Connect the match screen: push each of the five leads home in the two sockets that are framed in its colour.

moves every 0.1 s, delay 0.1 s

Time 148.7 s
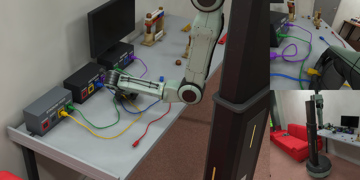C534 R490769628479592532583500555003t521539629i524570631m508553577r487550569e559713560

R498481499500497500500m500502499r500502499
R495475498500494500500
R488474496500491500500
R479476494500488500500
R472483492500486500500
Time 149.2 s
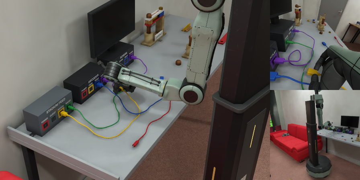C534 R484756626474592529575500566004t521539629i524570631m508554576r487552568e560713560

R467492490500484501500
R466500491500484501500
R468507493500486500500
R473512497500489500500
R478514502500493501500
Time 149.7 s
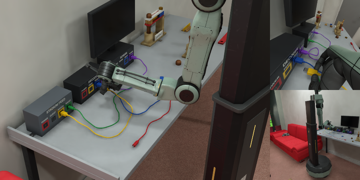C534 R466757622468592521555500584004t521539629i524570631m508554576r487552568e554713561

R483512505
R489510505500499501500
R494506503
R498502501
hold
